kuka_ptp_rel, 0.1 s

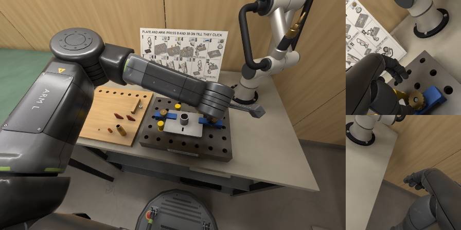R joints 65 113 -33 130 95 -70 37, 347 -421 242, 0 0 -100, 99 -17 0, 96, tips 15 -12 123, 21 106 124, 4 106 125, -13 107 122, -28 104 102. L joints 111 12 -102 111 54 -80 98, 479 -59 103, 10 -1 -100, -99 14 -10, 47, tips 10 -12 124, 23 -74 125, 6 -74 125, -10 -40 66, -22 -39 59. Torso joints 181. Base. Head 12 44. Camera 152 16 495, 58 15 -80, 20 -98 -3

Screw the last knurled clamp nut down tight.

R: PTP_REL {A1 0.10, A2 0.09, A3 -0.10, A4 -0.04, A5 0.09, A6 0.06, A7 -0.12}
L: PTP_REL {A1 0.48, A2 -1.02, A3 -0.32, A4 -1.02, A5 0.51, A6 0.40, A7 0.14}
L: GRIP(33.1)
L: SET_thumb({thumb_x 0.5, thumb_y -1.6, thumb_z -0.3})
